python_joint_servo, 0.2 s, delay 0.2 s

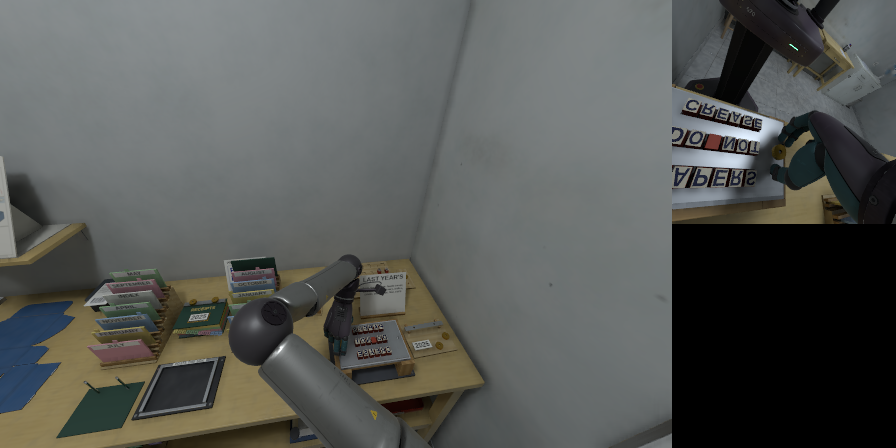R joints -52 64 -69 96 57 104 164, 416 100 105, 2 3 -100, -95 31 -1, 36, tips 15 22 124, 23 74 125, 6 72 126, -10 39 62, -21 39 58. Torso joints 658. Base. Camera 31 149 785, 84 -6 -54, -7 -100 0
arm.servo_j([-0.916, 1.124, -1.197, 1.672, 0.993, 1.814, 2.871])
arm.gripper.move(0.036)
arm.move_thumb(0.015, 0.022, 0.124)
arm.move_index(0.023, 0.074, 0.125)
arm.move_middle(0.006, 0.072, 0.126)
arm.move_ring(-0.010, 0.039, 0.062)
arm.move_little(-0.021, 0.039, 0.058)
torso.move(0.658)
base.move(0.000, 0.000, 0.000)

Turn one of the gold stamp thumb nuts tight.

arm.servo_j([-1.020, 1.118, -1.199, 1.645, 0.785, 1.732, 2.548])
arm.gripper.move(0.037)
arm.move_index(0.023, 0.075, 0.126)
arm.move_middle(0.006, 0.073, 0.126)
arm.move_ring(-0.010, 0.039, 0.064)
arm.move_little(-0.021, 0.039, 0.059)
